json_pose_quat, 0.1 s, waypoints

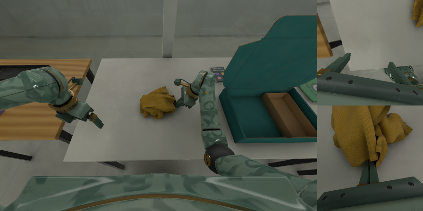R 490 -101 16, 4 41 -91, 100 -9 0, 3. L 341 281 133, 0 0 -100, -32 -95 0, 110. Base. Head 0 57. Camera 134 0 566, 54 0 -84, 0 -100 0
{"right": {"position": [0.490, -0.101, 0.016], "rotation": [0.142, -0.722, -0.659, -0.157], "gripper": 0.003}, "left": {"position": [0.341, 0.281, 0.133], "rotation": [0.001, 0.987, -0.161, 0.001], "gripper": 0.110}, "base": [0.000, 0.000, 0.000], "head": [0.000, 0.999]}

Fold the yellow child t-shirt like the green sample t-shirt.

{"right": {"position": [0.492, -0.116, 0.051], "rotation": [0.140, -0.726, -0.655, -0.157], "gripper": 0.001}, "head": [-0.008, 1.001]}
